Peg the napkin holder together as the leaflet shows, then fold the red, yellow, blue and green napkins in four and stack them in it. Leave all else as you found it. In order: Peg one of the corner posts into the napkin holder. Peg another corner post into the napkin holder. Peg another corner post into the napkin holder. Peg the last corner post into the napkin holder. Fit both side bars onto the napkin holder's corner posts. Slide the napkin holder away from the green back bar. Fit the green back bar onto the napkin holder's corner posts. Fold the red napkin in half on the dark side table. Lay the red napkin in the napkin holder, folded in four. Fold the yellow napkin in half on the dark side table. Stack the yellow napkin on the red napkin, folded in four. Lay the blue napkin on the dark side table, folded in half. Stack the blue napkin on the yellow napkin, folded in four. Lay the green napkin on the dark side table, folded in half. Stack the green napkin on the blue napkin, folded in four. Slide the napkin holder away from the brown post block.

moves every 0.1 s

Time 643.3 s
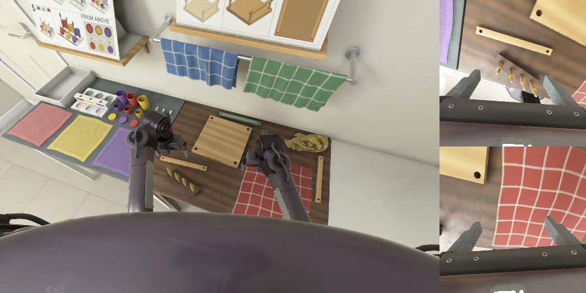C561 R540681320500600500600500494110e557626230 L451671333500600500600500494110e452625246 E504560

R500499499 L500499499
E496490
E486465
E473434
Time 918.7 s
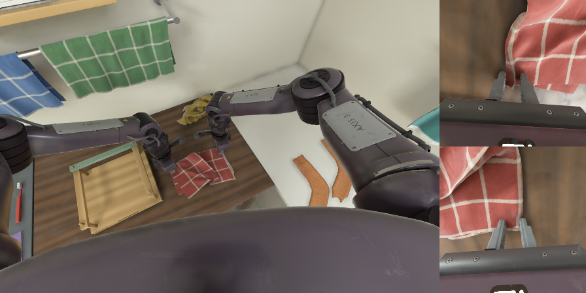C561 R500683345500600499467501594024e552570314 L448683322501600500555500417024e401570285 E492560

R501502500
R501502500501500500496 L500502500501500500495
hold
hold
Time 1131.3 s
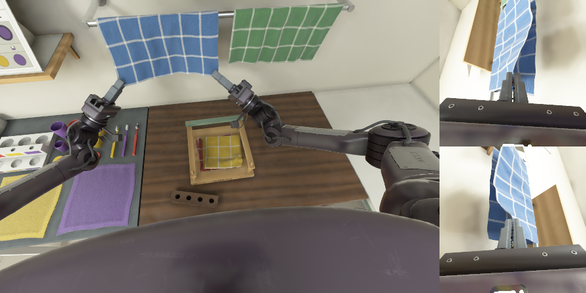C561 R495596367422454542509425435002e596586293 L427596358563454562491575565002e382585248 E492560

R503499486487500499500 L503499486488500499500
R503499486487500499500 L503499485488500498500
R503499485488500498500 L503499485487499498500
R503499485488500498500e516485494 L503498485487499498500
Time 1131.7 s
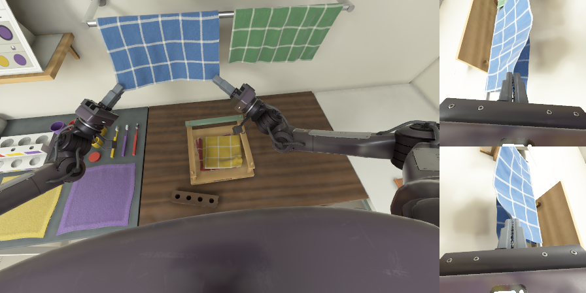C561 R496596361421467551507412453002e605581289 L428595351561467572493588547002e375576239 E492560

R503499484487500498500 L503499484487500498500
R503500485487501498500 L503499485488500498500
R503500488490501499500 L502499489491500499500
R502499492494500500500 L502499493494500499500
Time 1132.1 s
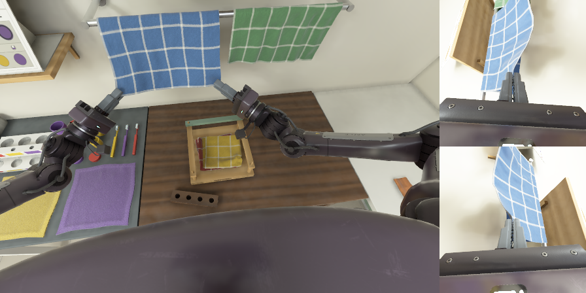C561 R497595356421477557504405468002e611575286 L429595346560477576495594532002e371567232 E492560

L501499496
L501500498499500500500
L501500499
hold
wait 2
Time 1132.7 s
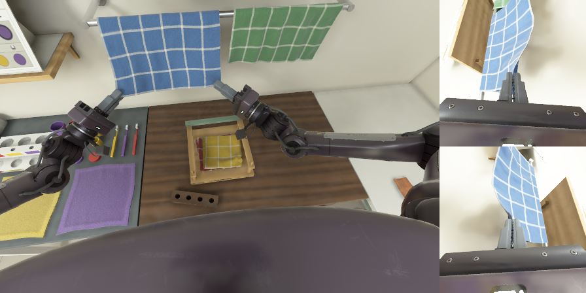C561 R497595355421478557505405469002e611575286 L429595346560478577496595531002e371566231 E492560

hold
R501500500
hold
hold
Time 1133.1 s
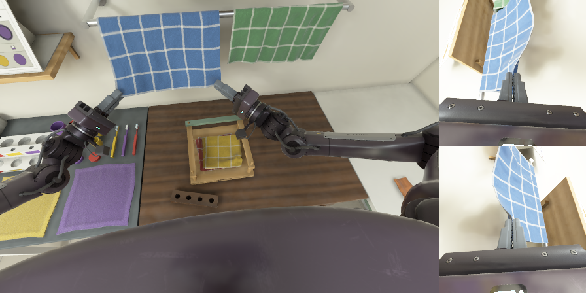C561 R497596355421478557505405469002e611575286 L429595346560478577496595531002e371566231 E492560

hold
R501498498 L501497499
R501493499e500492501 L501492499e500493503
R501486499e499485501 L500486499e500485503
R501480499e499480501 L500481499e500481502
